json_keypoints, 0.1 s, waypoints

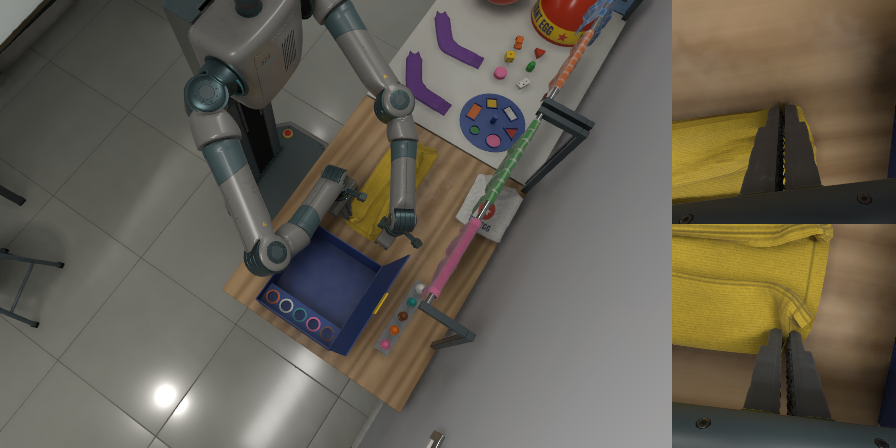R 471 -156 17, 22 0 -98, -1 -100 0, 6. L 616 -159 16, -14 -1 -99, -1 -100 1, 3. Base. Camera 708 -628 1586, -15 26 -95, 84 54 1
{"right": {"points": [444.9, -155.3, 133.6, 471.4, -142.7, 16.5, 471.1, -168.9, 16.6]}, "left": {"points": [632.6, -158.3, 134.7, 616.1, -170.6, 15.9, 616.3, -147.4, 15.7]}, "base": [0.0, 0.0, 0.000]}

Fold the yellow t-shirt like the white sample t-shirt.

{"right": {"points": [444.6, -152.9, 129.7, 470.8, -139.3, 12.6, 470.4, -166.7, 12.5]}, "left": {"points": [632.4, -154.8, 132.4, 616.0, -167.3, 13.5, 616.3, -141.2, 13.5]}, "base": [0.0, -1.0, 0.000]}
